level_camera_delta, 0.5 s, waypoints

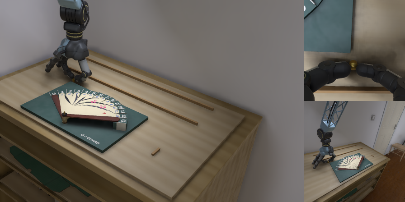R -260 671 1227, -5 100 2, -83 -5 56, 8, tips 0 -18 158, 30 116 164, 0 13 160, -30 118 163. Camera 1472, 4 52 85, 100 -7 0

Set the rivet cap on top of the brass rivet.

R501455487500500500492t500504498i500485510m500493497r500486509
